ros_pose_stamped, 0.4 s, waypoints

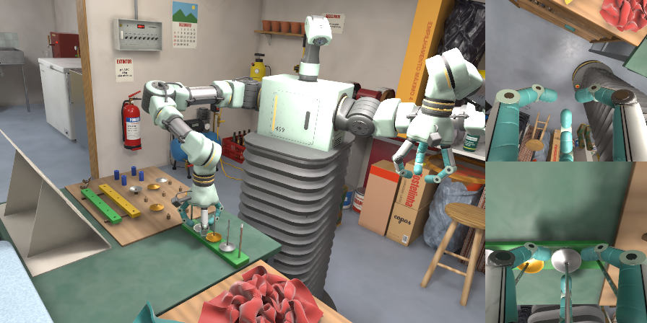R 464 -85 845, 0 0 -100, -69 -72 0, 49, tips 0 -33 134, 28 16 134, -28 16 133. L 324 421 1118, 0 0 -100, 64 -77 0, 31, tips 0 23 132, 20 -12 133, -20 -12 133. Base. Camera 1163 464 1410, -80 -49 -36, -54 84 8
right_pose: {position: {x: 0.4645, y: -0.0854, z: 0.8455}, orientation: {x: 0.927, y: -0.374, z: 0.000, w: 0.002}}
right_gripper: {position: 0.0487}
right_thumb: {thumb_x: 0.0000, thumb_y: -0.0326, thumb_z: 0.1336}
right_index: {index_x: 0.0278, index_y: 0.0162, index_z: 0.1335}
right_middle: {middle_x: -0.0280, middle_y: 0.0162, middle_z: 0.1334}
left_pose: {position: {x: 0.3235, y: 0.4213, z: 1.1183}, orientation: {x: -0.941, y: -0.339, z: 0.000, w: 0.002}}
left_gripper: {position: 0.0306}
left_thumb: {thumb_x: 0.0000, thumb_y: 0.0232, thumb_z: 0.1324}
left_index: {index_x: 0.0203, index_y: -0.0116, index_z: 0.1331}
left_middle: {middle_x: -0.0203, middle_y: -0.0116, middle_z: 0.1331}
base: {forward: 0.0000, left: 0.0000, turn_left: 0.000}

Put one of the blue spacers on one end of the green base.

right_pose: {position: {x: 0.4643, y: -0.0860, z: 0.9390}, orientation: {x: 0.929, y: -0.370, z: 0.000, w: 0.003}}
right_gripper: {position: 0.0494}
right_thumb: {thumb_x: 0.0000, thumb_y: -0.0308, thumb_z: 0.1332}
right_index: {index_x: 0.0267, index_y: 0.0152, index_z: 0.1330}
right_middle: {middle_x: -0.0267, middle_y: 0.0154, middle_z: 0.1329}
left_pose: {position: {x: 0.3236, y: 0.4214, z: 1.1181}, orientation: {x: -0.941, y: -0.340, z: 0.000, w: 0.002}}
left_gripper: {position: 0.0312}
left_thumb: {thumb_x: 0.0000, thumb_y: 0.0230, thumb_z: 0.1323}
left_middle: {middle_x: -0.0203, middle_y: -0.0116, middle_z: 0.1332}
base: {forward: 0.0000, left: 0.0001, turn_left: 0.000}
